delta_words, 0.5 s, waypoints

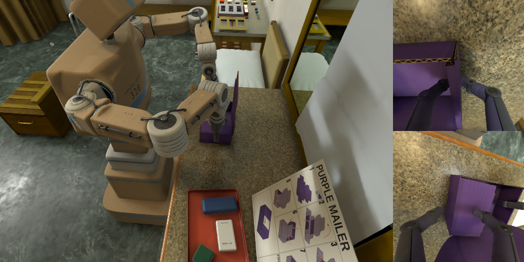R 79 699 624, 5 93 36, -1 -36 93, 56, tips 0 -38 146, 0 35 146. L 111 765 839, 25 97 -6, 14 3 99, 2, tips 0 9 143, 0 -10 144. Base. Camera 785, 0 75 66, 100 0 0

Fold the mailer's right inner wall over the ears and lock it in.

R left 6 down 27 away 23 tipnear 12 ccw 8 open 5t500499500i500506501 L left 1 down 1 near 1 tipaway 0 close 2t500476485i500534478 B501500500
